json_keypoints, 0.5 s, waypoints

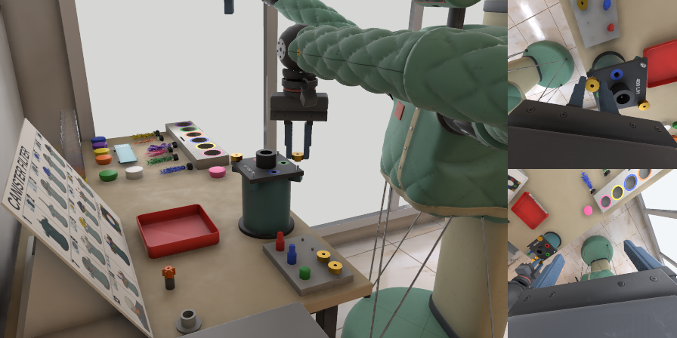R 609 -122 458, 0 0 -100, -9 -100 0, 110. L 496 236 186, 0 0 -100, 97 -23 0, 24. Base. Camera 674 1056 481, -10 -92 -37, -99 11 -1
{"right": {"points": [608.6, -122.7, 578.4, 614.4, -57.6, 458.6, 603.3, -187.1, 458.2]}, "left": {"points": [496.7, 236.3, 305.6, 517.8, 231.0, 185.6, 474.7, 241.3, 185.7]}, "base": [0.0, 0.0, 0.000]}

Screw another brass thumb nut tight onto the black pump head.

{"right": {"points": [607.6, -122.7, 578.8, 613.5, -57.6, 459.0, 602.4, -187.1, 458.6]}, "left": {"points": [496.5, 236.5, 299.6, 513.0, 232.1, 179.6, 479.5, 240.2, 179.7]}, "base": [-0.1, -0.7, -0.001]}
